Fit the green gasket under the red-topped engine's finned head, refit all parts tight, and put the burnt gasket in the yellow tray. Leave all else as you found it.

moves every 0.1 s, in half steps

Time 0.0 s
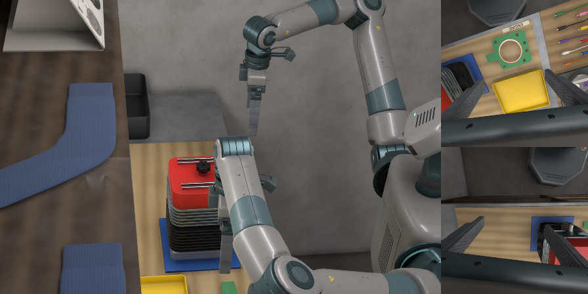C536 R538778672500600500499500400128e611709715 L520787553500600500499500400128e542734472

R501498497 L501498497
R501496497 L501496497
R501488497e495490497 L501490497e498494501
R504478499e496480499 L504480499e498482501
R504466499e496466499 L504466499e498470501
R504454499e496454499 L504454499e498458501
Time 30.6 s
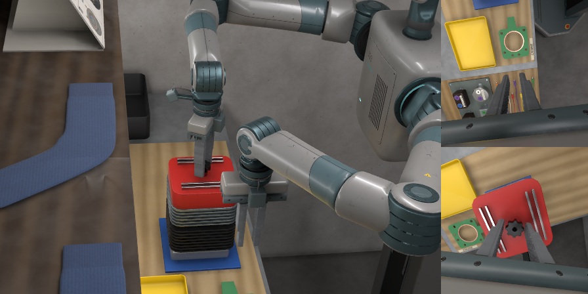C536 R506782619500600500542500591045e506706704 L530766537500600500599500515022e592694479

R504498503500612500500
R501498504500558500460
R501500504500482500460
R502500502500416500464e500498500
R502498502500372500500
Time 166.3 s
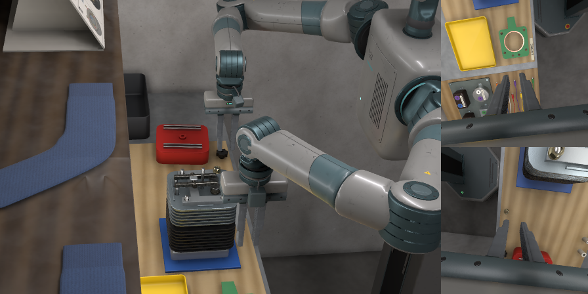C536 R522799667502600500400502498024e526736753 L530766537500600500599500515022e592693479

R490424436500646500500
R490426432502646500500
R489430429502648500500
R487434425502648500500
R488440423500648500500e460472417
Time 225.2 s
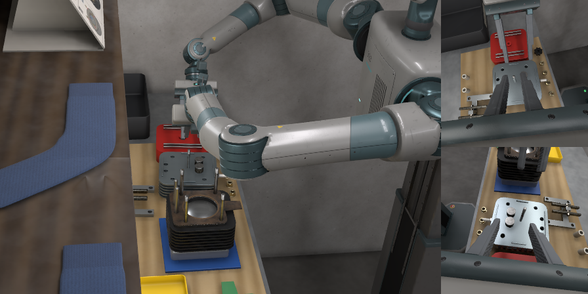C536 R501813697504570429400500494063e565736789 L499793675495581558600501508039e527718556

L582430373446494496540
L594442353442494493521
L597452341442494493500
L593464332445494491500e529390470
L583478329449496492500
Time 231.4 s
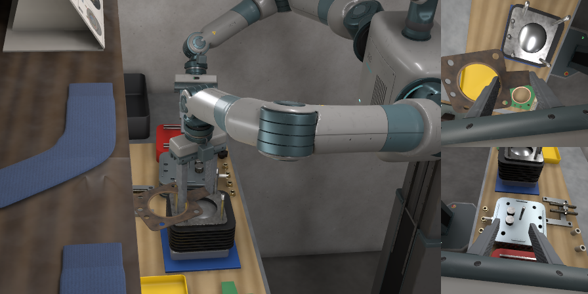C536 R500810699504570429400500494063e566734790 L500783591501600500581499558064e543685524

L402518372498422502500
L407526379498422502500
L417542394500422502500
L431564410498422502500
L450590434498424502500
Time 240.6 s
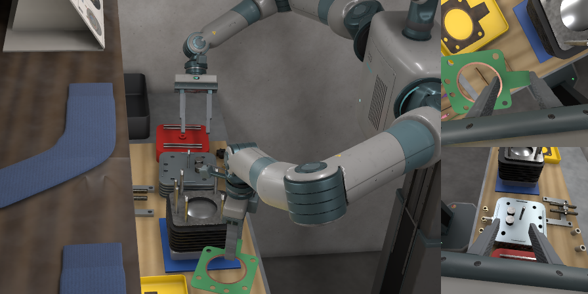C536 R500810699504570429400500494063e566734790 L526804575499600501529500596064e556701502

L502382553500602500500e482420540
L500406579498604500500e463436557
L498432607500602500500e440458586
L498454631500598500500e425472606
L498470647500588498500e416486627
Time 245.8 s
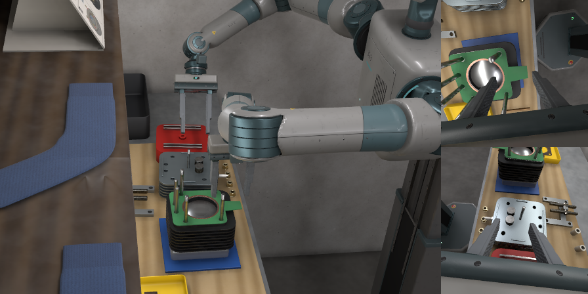C536 R500810699504570429400500494063e566733790 L525800622500600501599500516076e530701544

L499362504502500500500e520412487
L490382523508502501500e517430493
L476406551518502503460e508464499
L454444586530504503460e497502510
L435474618544506505463
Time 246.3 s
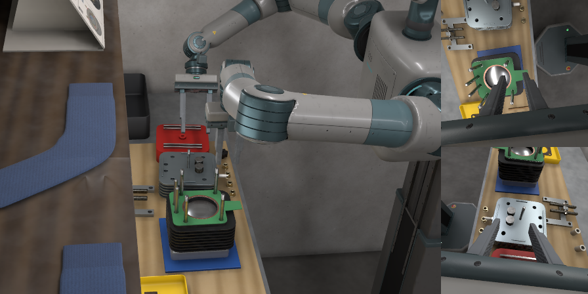C536 R501810700504570429400500494063e566734790 L520781630499599510599500514036e533689542

L424508640558508507500
L420534650569508509500
L421560646575508510500
L427580634575508510500e497682493
L433592617565506510500
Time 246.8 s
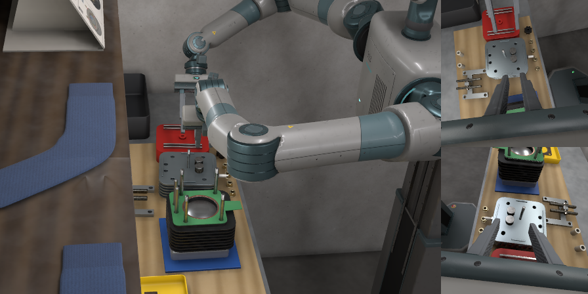C536 R500810699504570429400500494063e566734790 L505790658497585552600499508024e530712543

L442594600555504509500
L456582578542502506500
L469562556528502504500
L483538532
L494518515508500503500
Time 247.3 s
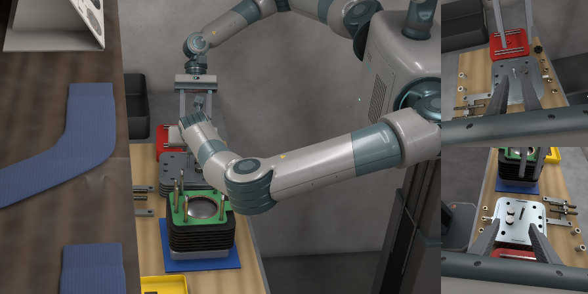C536 R500810700504570429400500494063e566734790 L497803671496572570600500506024e531736547

L499506504
hold
hold
R502510486 L503510509
R504524472 L503520519
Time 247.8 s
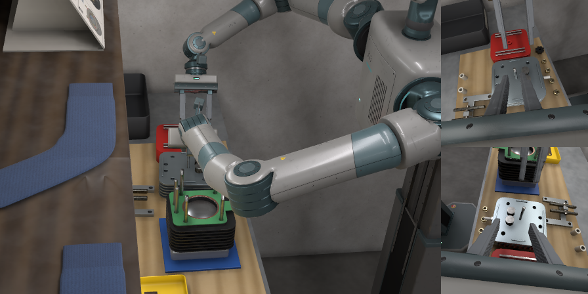C536 R500811699504570429400500494063e566734790 L497804672495571571600501506024e532738547

R506540458500502500500 L503532533
R506548450 L502540539
R507552444 L501544545
R507554442 L501544545
R507552442 L500542542
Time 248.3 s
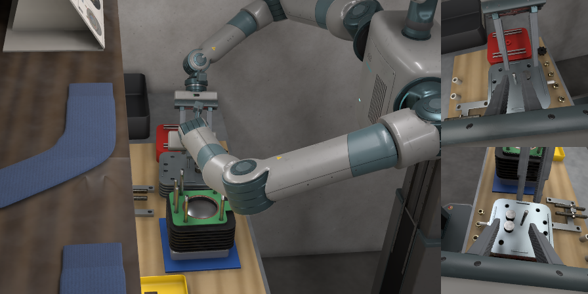C536 R501820689504570429400500495063e562740786 L497812680496571570600500506024e531743555

R506550446 L500538538
R505542454 L501530533
R505532466 L502522525
R503518478 L502514514
L503506507
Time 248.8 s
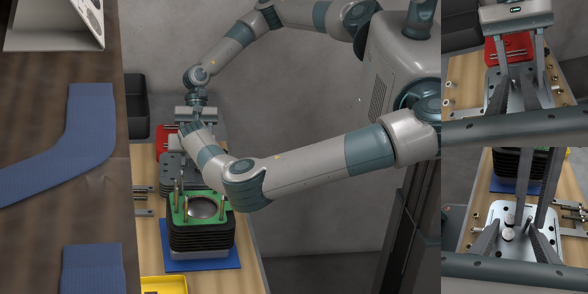C536 R502828682504570429400500495063e558745782 L496818686496571570600500506024e531747562

hold
hold
hold
R502498498502500500460 L502498498500500500476
R502498498500500500460
R502496498500500500460
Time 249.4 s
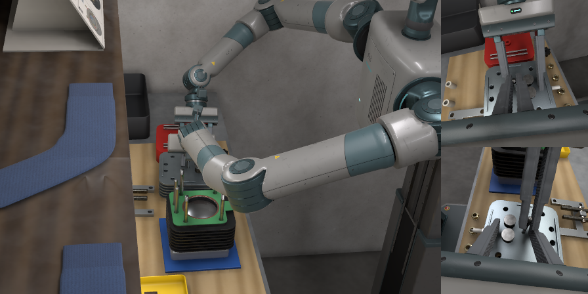C536 R502828682504571429400500495063e558746781 L496818686495571570600500506007e531748563

hold
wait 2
R502498498500500500490
R502498498500500500490
R502498498500500500490
hold
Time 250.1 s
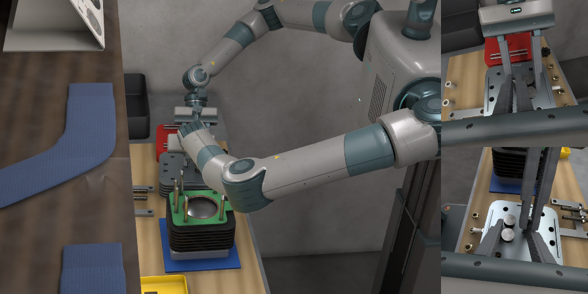C536 R502828682504570429400500494049e558746781 L496818686495571570600500506007e531748563

hold
R502488498 L504486499
R502476498 L504476499
R502462498 L504460499
R502444498 L504444499502500500500
R503424496 L505424497
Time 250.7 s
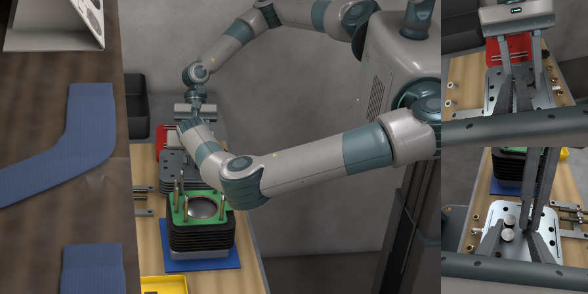C536 R501824682504570429400501495049e558744782 L496814686496571570600499506007e531746562

R505412497 L507410497e485446490
R504394499 L505392495
R502386498 L505386497
R502384500500498502500 L505382497
R502386498e500458510 L505384495502498502500
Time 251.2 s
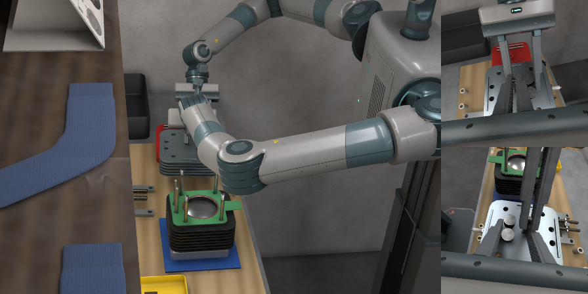C536 R502805682504571430400501494049e560737786 L496796686496571570600499507007e528734559

R505386495498496502500e499462508 L505384493
R505386493e497464506 L506384489502498502500
R506388485498496502500e490466500 L509388481502498502500
R508390477 L508388473504498503500
R507392465498496502500 L510392463504498503500
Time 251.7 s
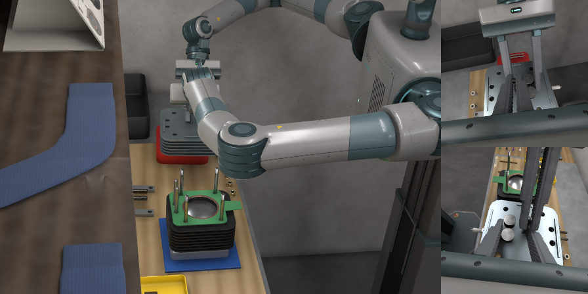C536 R502785680506571430400500492049e559729787 L496776684494571570600500508007e527720556

R509396455 L511396453504498503500
R510402445498496500500 L513400443
R514408435 L514408433504496503500
R516418425 L516418424
R517430418498496502500 L517428416504496503500
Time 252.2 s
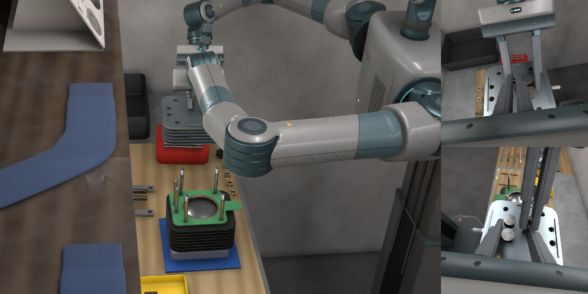C536 R504769669507572431400501490049e553725783 L498759673493571570599500510007e529710545

R516446407 L519444406
R517460401496496501500e435500448 L519458400502496502500e535482416
R518474398e432506441 L520472396e538490411
R520482396496496499500e433506437 L520482394502496500500
R520488396e432508431 L522488394
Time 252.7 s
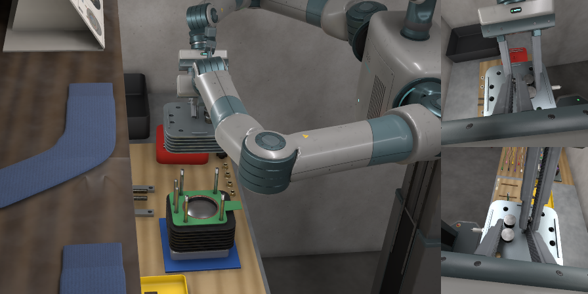C536 R506764650509571430401500488049e541725774 L501754654491571570599500513007e536706528

R520490394e432510427 L523490392
R520492394498498500500e433508423 L523490392502496502500
R518492394e435508421 L523490392
R518494396496496501500e438508416 L522492394
R518498398e444510418 L522496396502498502500
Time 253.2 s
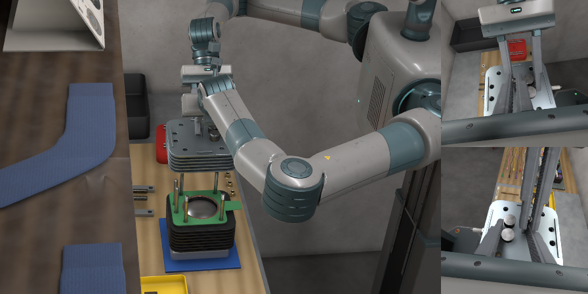C536 R510764630510571431401500486049e528726760 L504754634490571570599500515007e547708511

R516508407e451514422 L521506406
R514518421498500500500e460518431 L518518420
R510526445e475524452 L514524446
R509526469e488526472 L511526469
R504516488e496518487 L508516489
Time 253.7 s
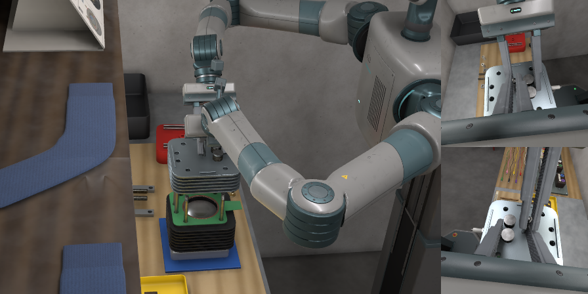C536 R512769617510571431401500485049e521729748 L506759621489571570599500515007e556712501

Re499510494 L506506499
hold
hold
hold
R502492500
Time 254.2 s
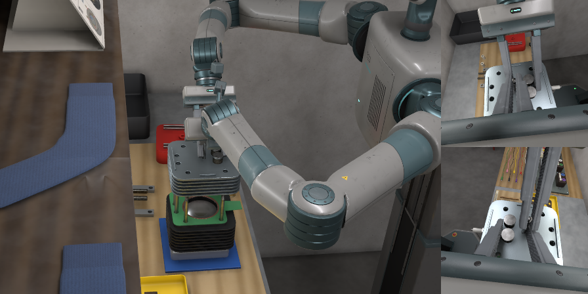C536 R512770617510571431401500485049e521730747 L506760621489571570599500515007e557713500

hold
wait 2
R501494504 L506494503
R503498505 L506498503
R503504505 L506502503
R502506502 L506506501
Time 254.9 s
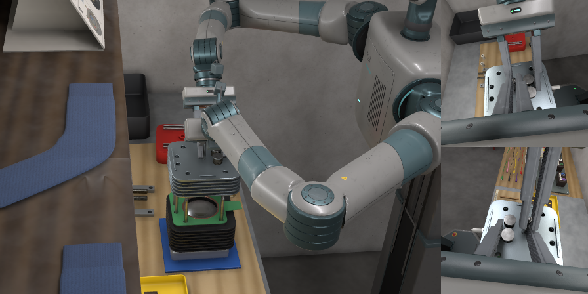C536 R512771617510571431401500485049e521730748 L506761621489571570599500515007e557713500

R502508502 L504506501
R502508502 L504506501
R502508502 L506506501
R504508503 L506506501
R504508503 L506508501
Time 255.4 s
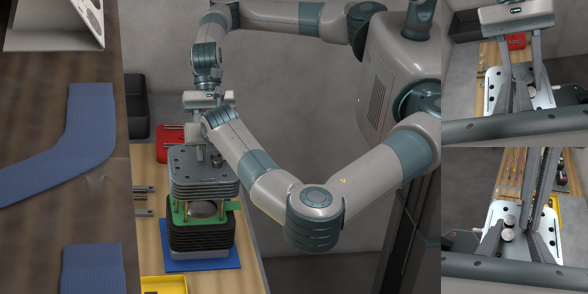C536 R512774617510571431401500485049e522732748 L506764621489571570599500515007e557715500

R504508501 L506508501
R502508500 L506508501
R502508500 L504506501
R502504502 L504504501
hold
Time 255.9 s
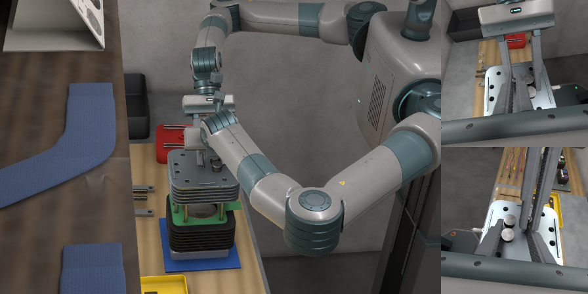C536 R512777617510571430401500485049e522734748 L506767621489571570599500515007e557717501

R504496503
hold
hold
R504506501 L506506499
R502522500 L506522499
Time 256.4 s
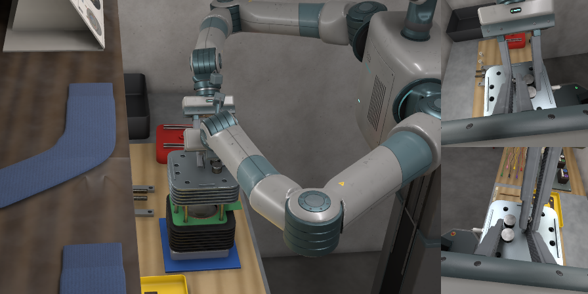C536 R512779618510571430401500485049e522735748 L506769621489571570599500515007e557717501

R504540501e506526499 L506538499
R502548500e508532499 L506548501
R502552502e509532497 L506552501
R504554503e509532497 L506552501
R504546503e507528495 L506544501
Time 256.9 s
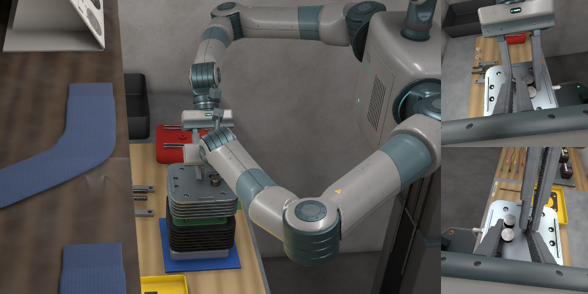C536 R511789617510571430401500485049e524740748 L506780621489571570599500515007e557723501

R504536503e507524497 L506536501
R504526503e505520495 L506526501
R504520503e505516497 L506518501
R504510501e503510496 L506510499
Re501506496
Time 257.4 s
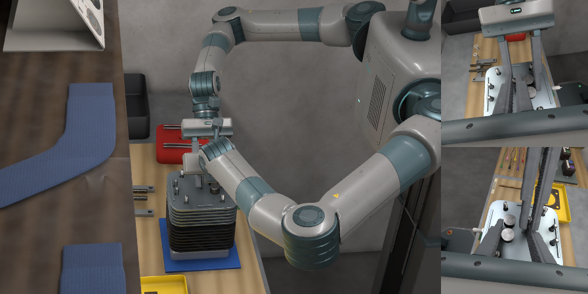C536 R511795617510571430401500485049e525744748 L506785621489570570599500515007e557727501

hold
hold
R502492502500500500500 L502492498
hold
hold
L502492498502500502500
R504492503 L504492499
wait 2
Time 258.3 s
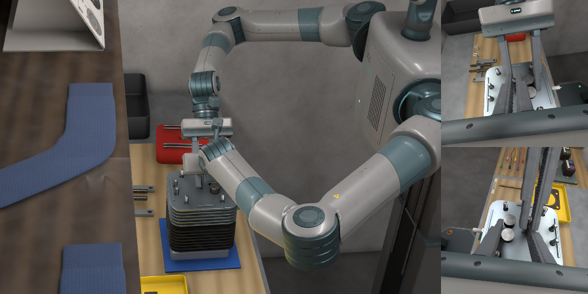C536 R511795618510571430401500485049e525744748 L506785621489570570599500515007e557727501

hold
R504492503500500500514 L504492499502500502517
R504498501 L504498501500500500500
hold
hold
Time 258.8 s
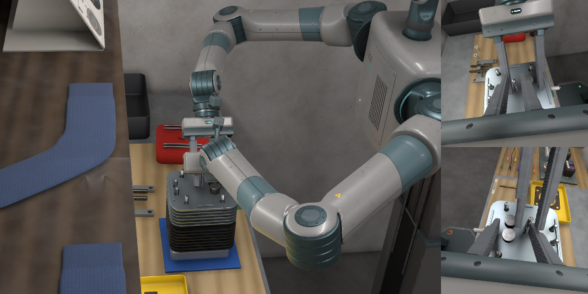C536 R512794618510570430401500485063e525744748 L506784621489570570599500515024e557727501

hold
hold
hold
hold
hold
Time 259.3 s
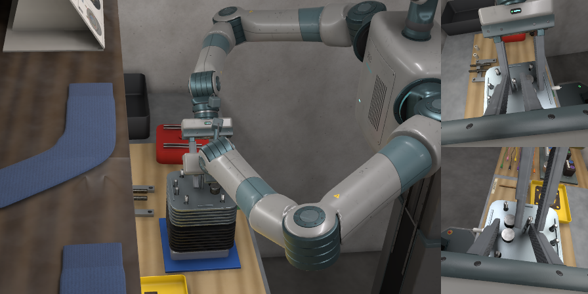C536 R512795618511571430401500485063e525744748 L506785621489570570599500515024e557727501

hold
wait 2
L504496503
L504496503498500500500
hold
hold
